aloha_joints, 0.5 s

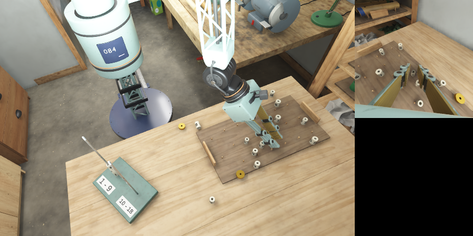R joints -26 62 113 -16 -36 3, 819 444 62, 51 42 -75, 64 -77 0, 28. Torso joints 240. Camera 1100 46 805, -57 12 -81, 36 93 -12
[-0.454, 1.074, 1.966, -0.271, -0.629, 0.045, 0.16, 0.240]

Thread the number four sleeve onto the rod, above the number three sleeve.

[-0.454, 1.097, 1.956, -0.263, -0.646, 0.036, 0.16, 0.240]
